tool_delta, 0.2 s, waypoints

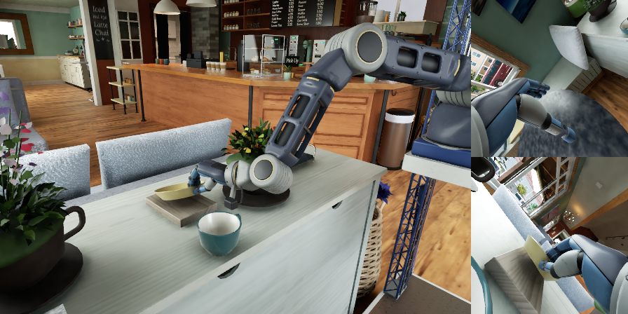R -97 332 662, -52 79 33, -68 -61 39, 0, tips 14 35 103, 18 48 106, 3 44 105, -9 47 100. L 455 28 331, 0 100 0, 74 0 67, 81, tips 13 10 103, 18 -89 104, 3 -89 105, -11 -90 102. Camera 408, 1 35 94, 100 -2 0

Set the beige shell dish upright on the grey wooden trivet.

R500491512512502501500t502522489i498481491m500495498r500495498 L500500501500500500500
